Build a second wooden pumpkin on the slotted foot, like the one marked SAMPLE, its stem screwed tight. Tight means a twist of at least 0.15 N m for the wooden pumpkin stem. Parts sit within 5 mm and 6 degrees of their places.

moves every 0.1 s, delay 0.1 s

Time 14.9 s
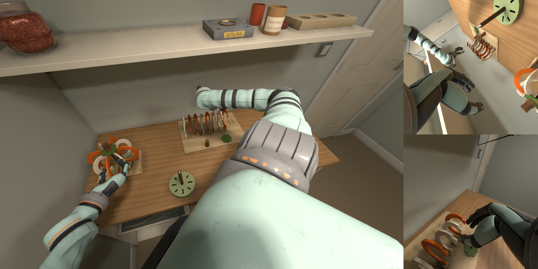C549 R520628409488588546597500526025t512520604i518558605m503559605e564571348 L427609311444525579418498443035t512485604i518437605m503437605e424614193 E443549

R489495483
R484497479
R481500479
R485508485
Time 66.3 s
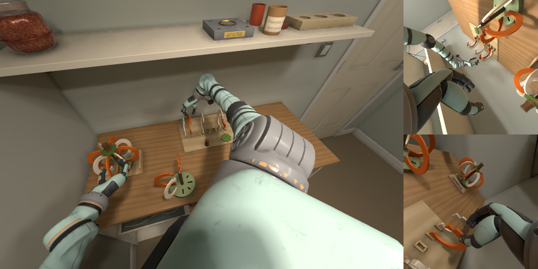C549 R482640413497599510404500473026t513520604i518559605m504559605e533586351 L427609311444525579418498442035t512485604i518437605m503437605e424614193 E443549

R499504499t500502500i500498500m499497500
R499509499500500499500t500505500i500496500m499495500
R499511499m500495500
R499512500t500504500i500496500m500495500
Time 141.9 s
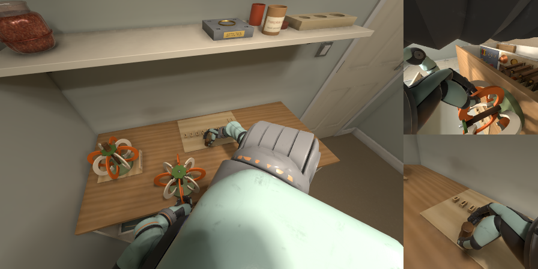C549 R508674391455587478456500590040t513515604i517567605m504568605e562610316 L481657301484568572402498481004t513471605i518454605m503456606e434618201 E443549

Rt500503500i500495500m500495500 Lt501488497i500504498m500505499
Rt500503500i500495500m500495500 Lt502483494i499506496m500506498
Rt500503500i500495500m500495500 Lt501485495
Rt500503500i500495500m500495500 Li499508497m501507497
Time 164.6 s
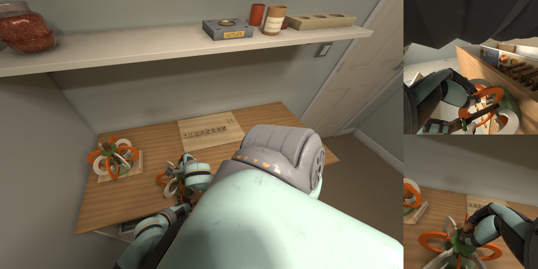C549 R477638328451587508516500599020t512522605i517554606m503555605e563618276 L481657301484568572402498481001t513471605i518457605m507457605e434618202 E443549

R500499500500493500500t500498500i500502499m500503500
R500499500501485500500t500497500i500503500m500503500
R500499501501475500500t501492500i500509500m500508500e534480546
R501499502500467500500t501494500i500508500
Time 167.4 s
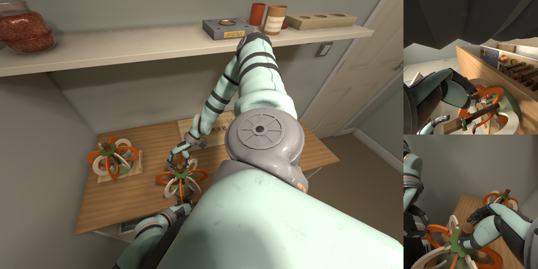C549 R478638328502587450400499494037t513514605i518564606m503564605e535538361 L481656301485568572402498481001t514471605i518457605m507457605e434617201 E443549

R498498498500475500500e469496502
R498499498500466500500e464500502
R498499497501467499500e470503500 Lt503484495m497508496e503500499
R498498497501473499500e478505500
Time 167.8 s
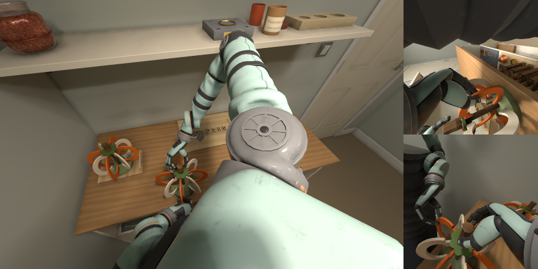C549 R477638328522587455411499455037t513514605i518564606m503564605e524538361 L481657301484568572402498481001t514471605i518457605m507457605e434618201 E443549

R499499497500480500500
R500498498500488500500e493505500 Lm500507497
R501499499500494500500
R501499499
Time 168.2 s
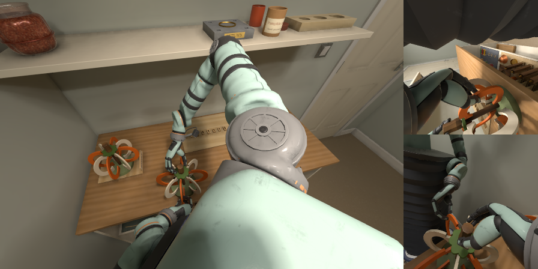C549 R478639328533587462425500434037t513514605i518564606m503564605e517540361 L482657301485568572402498481001t514470605i518456605m503457606e435618201 E443549

hold
hold
Rt500504500i500496500m500496500
R501498499501501499500t500506500i500494500m500495500
Rm500495500
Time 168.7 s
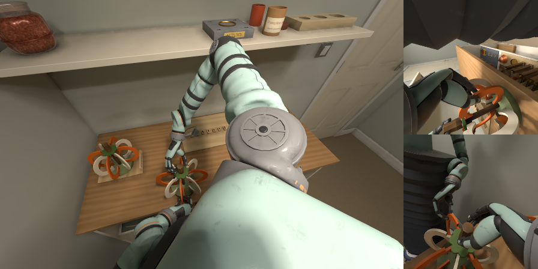C549 R478639328533587463425500433034t513516605i518563606m503563605e517541361 L481657301485568572402498481001t514470605i518456605m503457606e435618201 E443549

Rt500505500i500494500m500494500
Rt500504500i500494500m500494500
Rt500504500i500494500m500494500
Rt500505500i500494500m500494500
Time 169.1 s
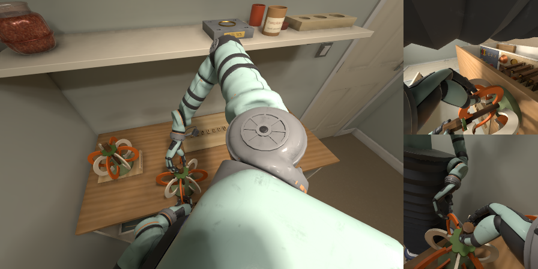C549 R478638328533587463425501434022t513521605i518556606m503556606e517540361 L481657301485568572402498481001t514470605i518456605m503457606e435618201 E443549

R500499498500501500500t500502499i500497499m500499499e506505501 L500499499m501508495
R501499499500508500500t500508498i500495498m500498499
R502499500500516500500t501514496i500493497m500497498
R502499500500524501500t501515496i500492497
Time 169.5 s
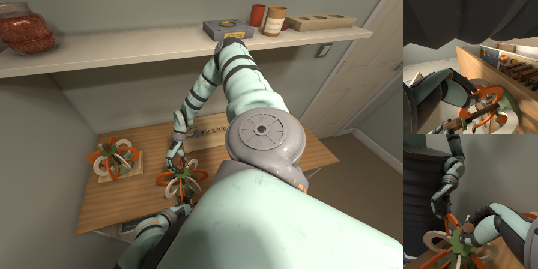C549 R478639328530586460420501440020t512522604i518553605m503555605e520541362 L482658301485568572402498481001t514470605i518456605m503457605e435618201 E443549

R502498500500529501500t501509498i500495499m500497499
R502498499500531500500t502510497i499494498
R501498499500531500500t502511497i499493498m501496498
R501498499500531501500t503513496i499492497m501495498
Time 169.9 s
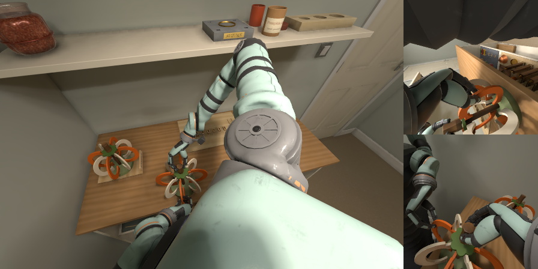C549 R477639328510587451402501480019t512523604i518553605m503555605e534542361 L481658301485568572402498481001t514470605i518456605m503457605e434618201 E443549

R501499498500530501500
R502499498500525500500 Lt502485495
R502498498500520500500
R502498498500518500500
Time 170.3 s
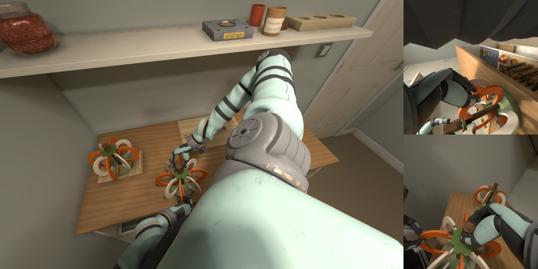C549 R477639328490587451402501521018t513523604i518553605m504555605e550547357 L481658301485568572402498481001t514470605i518456605m503457605e434618201 E443549

R502499498500520500500
R501499498500525501500
R502498498501529501500
R502498498501531501500
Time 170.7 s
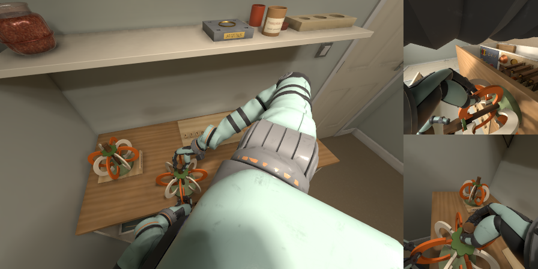C549 R477639328475586457415501552018t512523604i518553605m504555605e567559349 L481658301485568572402498481001t514470605i518456605m503456605e434618201 E443549

R501499498501532501500
R500499498501532500500e518551462
R500498498501532500500 Lt502485495m501509495
R500498497501532501500
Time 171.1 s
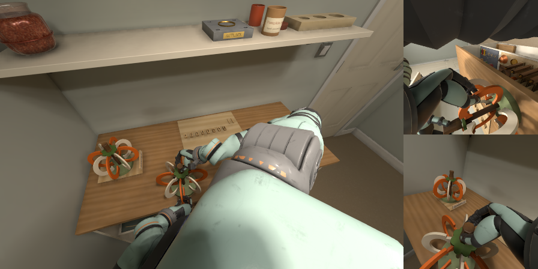C549 R477639328458587474448501586018t513523604i518553605m504555605e578579334 L481657301484568572402498481001t514470605i518456605m503456605e434618201 E443549

R500498497500532500500e494555448
R499498497500532500500
R499498496501530500500
R499498496501526500500e476537453
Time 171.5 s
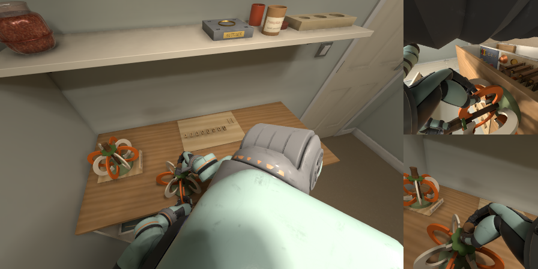C549 R478638328450587496494501600018t512523604i518553605m504555605e576603312 L481657301484568572402498481001t514470605i518456605m504456605e434618201 E443549

R499498497500519500500e479525466
R498498498500510500500
Rt504512497
Rt504509498i500494499m500496499
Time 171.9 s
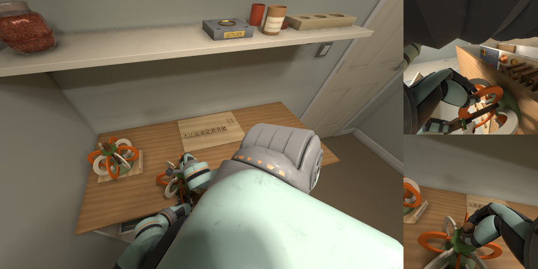C549 R478638328451587508517501599018t512523604i518553605m504555605e569614297 L481657301485568572402498481001t514470605i518456605m504456605e434618202 E443549

Rt503508499i500495499
Rt503509498
Ri499494498
Rt502508498
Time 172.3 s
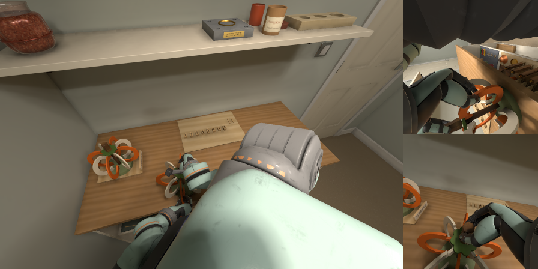C549 R478638328451587508517500599019t513523604i518554605m504555605e568614297 L481657301484568572402498481001t514470605i518456605m504456605e434618201 E443549

R498498499
Rt502510497
Rt502509498
hold
Rt502508499i500495499m500497499
Rt501504499i500498499m500499499
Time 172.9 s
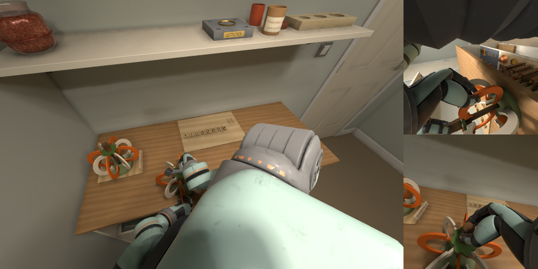C549 R477638328451587508517500599019t513523605i518554605m504555605e568614297 L481657301484568572402498481001t514470605i518456605m504457605e434618201 E443549

R500497499t500500499i500501500m500501500
Rt500499500m500501500
Rt500498500i500502500m500502500
R499498499500495500500t500498500i500502500m500502500
R500499499501488500500t500496500i500504500m500504500
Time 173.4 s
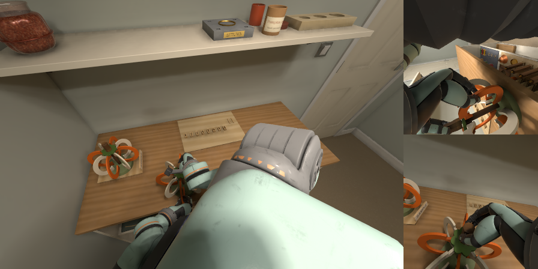C549 R477638328451587507516501599023t513521604i518556605m504557605e568614297 L481657301484568572402498481001t514470605i518456605m504456605e434618201 E443549

R500500501501479500500t500494500i500508500m500507500e523470542
R500499502500470500500i500507500
R500499502500462500500e522436569
R499499502500456500500
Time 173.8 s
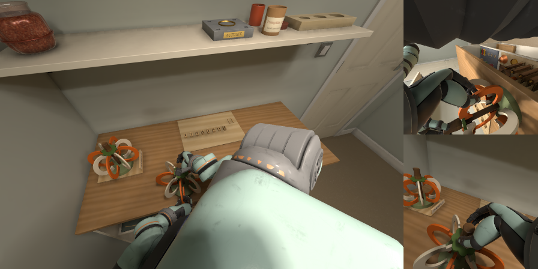C549 R477638328451587490478499598035t513516604i518563605m504564605e576602314 L481657301484568572402498481001t514470605i518456605m504456605e434618202 E443549

R498498501499454500500
R497497500499453500500
R498497501499462500500
R499497503499474500500
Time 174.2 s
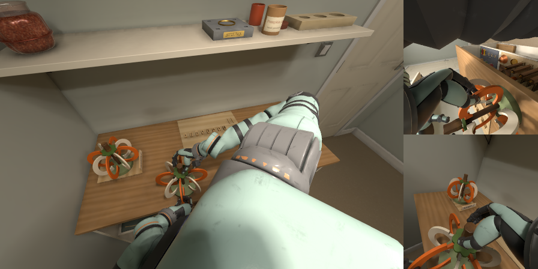C549 R477638327469587461422500562037t513515604i518564605m504564605e574570341 L481657301484568572402498481001t514470605i518456605m504456605e434618201 E443549

R499498501499481500500
R499498500500482500500
R499498500500482500500 Lt501485494m500510494
R499498500500483500500
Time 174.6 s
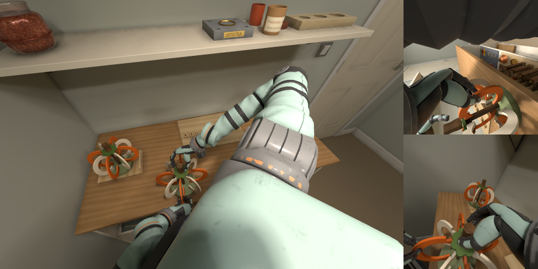C549 R477638328482587453406500535037t513515604i518564605m504564605e564556352 L481657301484568572402498481001t514470605i518456605m504456605e434618201 E443549

R498498500500484500500
R498498500500484500500
R499498499500483499500e470484509
R500499498500483499500
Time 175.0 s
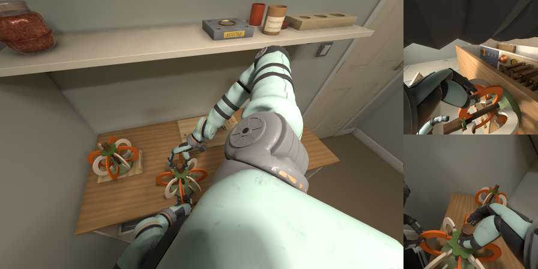C549 R477638328493587450401499512037t513515604i518564605m504564605e549545358 L481657301484568572402498481001t513470605i518456605m502457605e434618201 E443549

R501500498500483499500
R499498498500477500500
R497499498500467500500
R497499498501465499500
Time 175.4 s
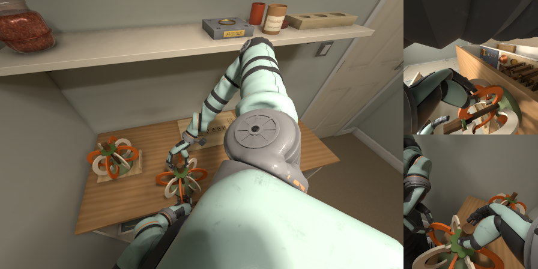C549 R477637328506586450401499485037t513515604i518564605m504564605e538541360 L481656301484568572402498481001t513470605i518456605m502457605e434618201 E443549

R497498498501470499500
R498499498500478499500
R500499498500485499500e485503500
R500498497500491500500
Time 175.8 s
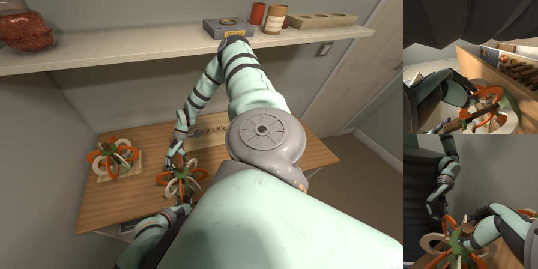C549 R477637328529586459419500442037t513515604i518564605m504564605e523540361 L482656301485568572402498481001t513470605i518456605m502457605e435618201 E443549

hold
hold
R500499499
Rt500501500i500499500m500499500
R501499499t500505500i500495500m500495500
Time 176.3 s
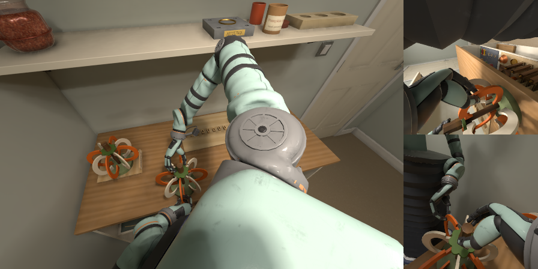C549 R477637328531586460422500438037t513515604i518564605m504564605e521540361 L481656301485568572402498481001t513470605i518456605m502457605e434618201 E443549

R502499499501500500500
R503499499i500495500m500495500
Rt499504500i500495500m500495500
R500499499i500495500m500495500
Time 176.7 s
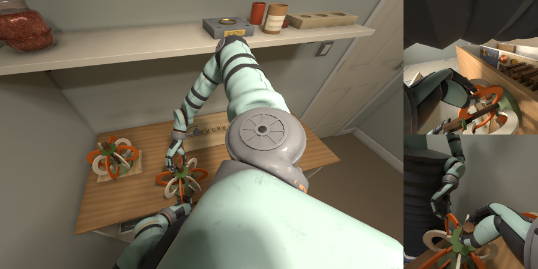C549 R478637328531587461422500438027t513519604i518559605m504559605e521540361 L482656301485568572402498481001t513470605i518456605m502457605e434618201 E443549

Rt500504500i500495500m500495500
Rt500504500i500495500m500494500
Rt500499500i500499500m500499500
R501498499500505500500t500505499i500496499m500498499
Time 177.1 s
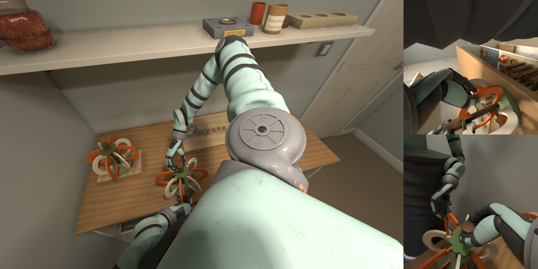C549 R478637328531587461422500438021t513522605i518555606m504555606e521540361 L482656301485568572402498481001t513470605i518456605m502457605e435618201 E443549

R502498500500513500500t501510497i500493498m500497498
R502499500500522500500t501514496i499491497m500495498
R502499499500529500500m500495498
R502498499500532500500t502513497i499491497m500494498
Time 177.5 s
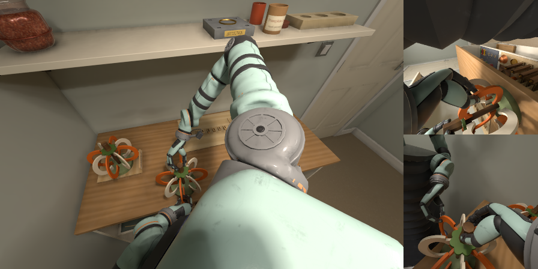C549 R478637328521586454409500459019t512523604i518554605m503555605e528540361 L482656301485568572402498481001t513470605i518456605m502457605e435618201 E443549

R502498499500533500500
R501498499501529500500
R501498499501524501500
R501498499500521501500
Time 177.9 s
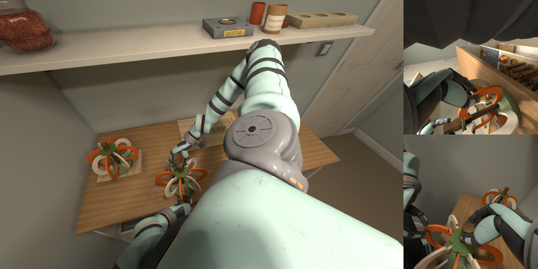C549 R477637328499587450400501503018t512523604i518553605m503554605e542542359 L481656301485568572402498481001t513470605i518456605m502457605e434618201 E443549

R501498499500520500500
R501499498500518500500
R502499498500517501500
R502498499500516501500 Lt500485494i499505498
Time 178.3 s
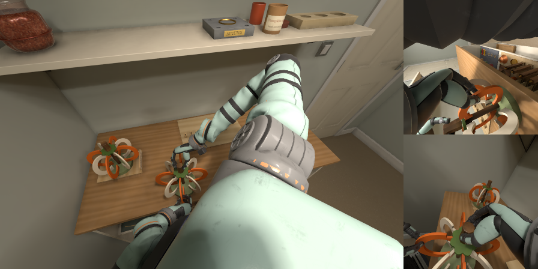C549 R478638328485587452405501532018t512523604i518553605m503554605e557549355 L481656301485568572402498481001t513470605i518456605m502457605e434618201 E443549

R501499498500519500500e532531479
R500499497501526500500
R502499498501531501500e535546465
R501499498501533501500
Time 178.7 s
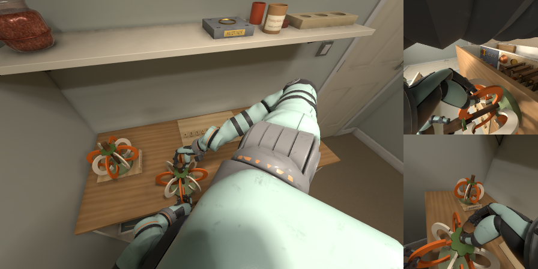C549 R478637328471587460421501561018t512523604i518553605m503554605e571563346 L481656301485568572402498481001t512470604i518456605m502457605e434618201 E443549

R501498498501534500500
R501498498501534500500
R500499497501534501500
R499499497500534501500e490559445
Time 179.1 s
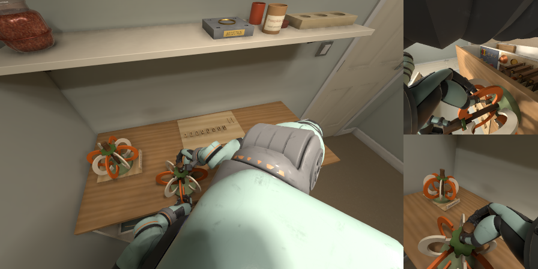C549 R478637328455587480461501592018t512523604i518553605m503554605e580586328 L481656301485568572402498481001t512470604i518456605m502457605e434618201 E443549

R499498497500531500500
R498498497501526500500
R498498497501519500500
R499498498500510500500
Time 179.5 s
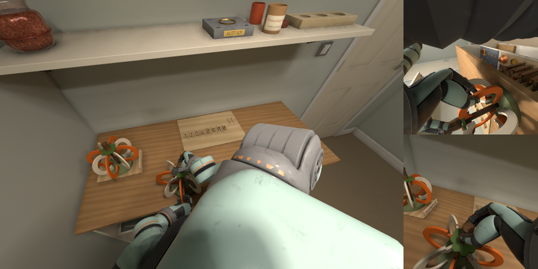C549 R478637328450587501503501600018t512523604i518553605m503554605e574608305 L481656301484568572402498481001t512470604i518456605m502457605e434618201 E443549

Re497502498
R499498499
hold
hold
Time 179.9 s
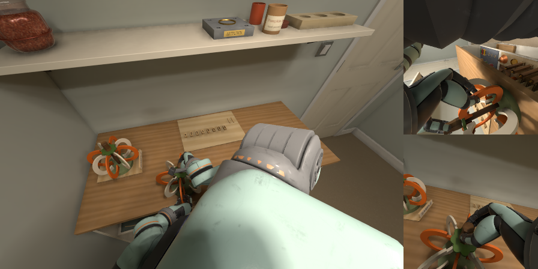C549 R478637328450587503508501600018t512523604i518553605m503554605e571611301 L481656301485568572402498481001t512470604i518456605m502457605e434618201 E443549

hold
Rt502512497i500493498m500496499
Rt501505499i500497499m500498499
Rt500499500i500501500m500501500
R500498499501499500500t500499500
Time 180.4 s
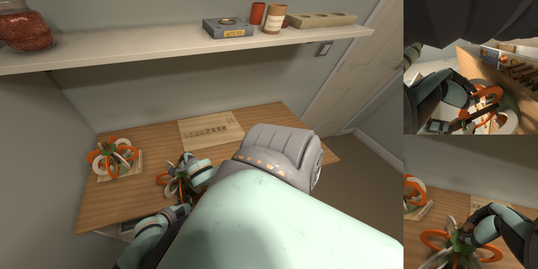C549 R478637328450587503508501600019t512523604i518554605m503554605e571611301 L481656301484568572402498481001t512470604i518456605m502457605e434618201 E443549

R500498499501493500500t500498500i500502500m500502500
R499499500501486500500t500498500i500502500m500502500
R499499501501477500500t500496500i500505500m500505500
R500499502500468500500t500493500i500508500m500508500e520446559
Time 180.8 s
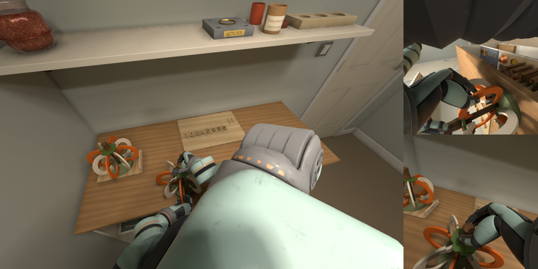C549 R478637328450587497492499600024t512520605i518556605m503557605e575607307 L481656301484568572402498481001t512470604i518456605m502457605e434618202 E443549

R499499502499461500500t501495500
R498498501499456500500e498422567
R498498500499453500500
R497498500499455500500
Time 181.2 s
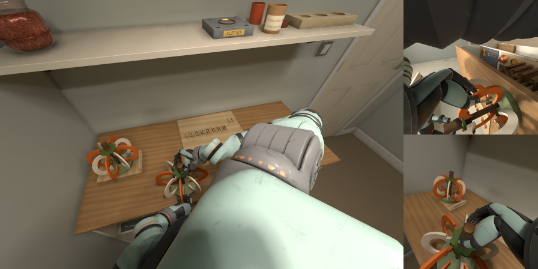C549 R477638328459587473443499582036t513515605i518563605m503564605e578579334 L481656301484568572402498481001t512470604i518456605m502457605e434618201 E443549

R498497502499466500500
R499496502499478500500
R499497500500483500500
R499498499500484500500
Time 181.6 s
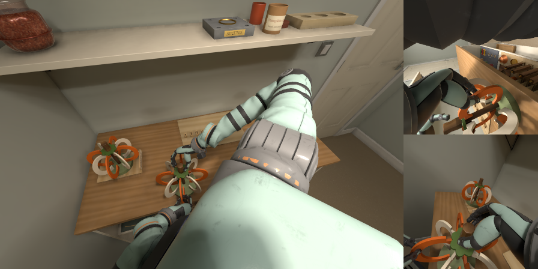C549 R478638328480587455408500540037t513515605i518564605m503564605e566557350 L481656301485568572402498481001t512470604i518456605m502457605e434618201 E443549

R499498500499484500500
R499498500500483500500
R499498500500481500500e463477513 Le500500499
R499498499500479500500
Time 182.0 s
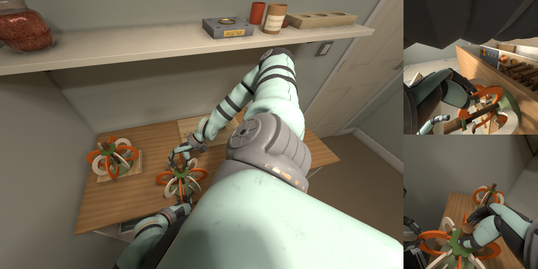C549 R477637328491587451401498516037t513515605i518564605m503564605e552546357 L481656301484568572402498481001t512470604i518456605m502457605e434618201 E443549

R500499498500478499500
R499499497500476499500e470494506
R498499497500470499500 Lt502484494m502509495
R498500498500465499500
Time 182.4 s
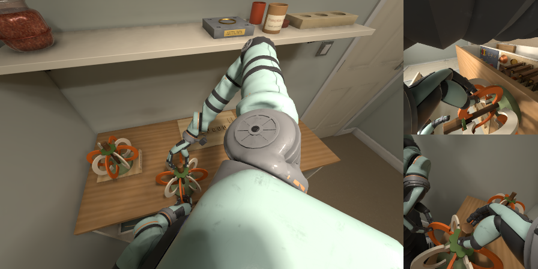C549 R478637328508587451402498480037t513515605i518564605m503564605e539540360 L481655301484568572402498481001t512470604i518456605m502457605e434617201 E443549

R498498498501467499500
R498499497501473499500 Lm499508496
R498499497500481499500e481505501
R500499497500488500500 Le501496501
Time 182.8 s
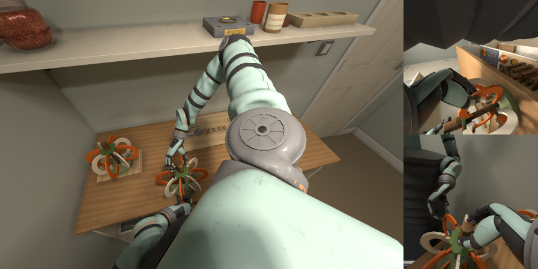C549 R478637328530587460420499440037t513515605i518564605m503564605e524540361 L482655301485568572402498481001t513470604i518456605m504457605e435618201 E443549

R501498498500494500500 Lm501509495
hold
hold
hold
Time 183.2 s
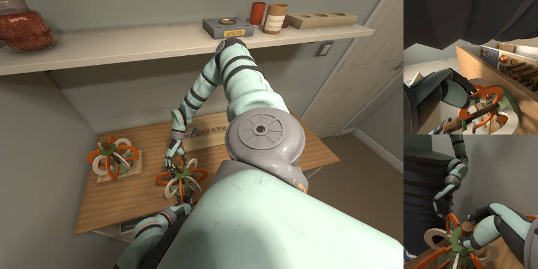C549 R478637328533586462425499434037t513515605i518564605m503564605e521542362 L481656301484568572402498481001t512470604i518456605m503457605e434618201 E443549

hold
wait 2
R501499499
hold
R501499498
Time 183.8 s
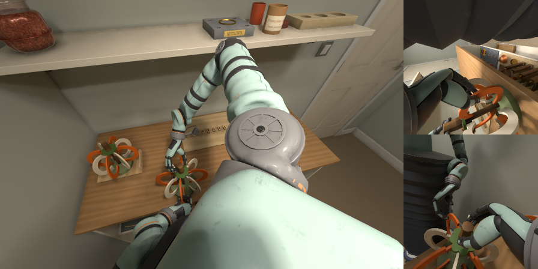C549 R478638328533586462425499434037t513515605i518564605m503564605e521542362 L482656301485568572402498481001t512470604i518456605m503457605e435618201 E443549

hold
hold
R500498498501500500500t500506500i500495500m501495500
hold
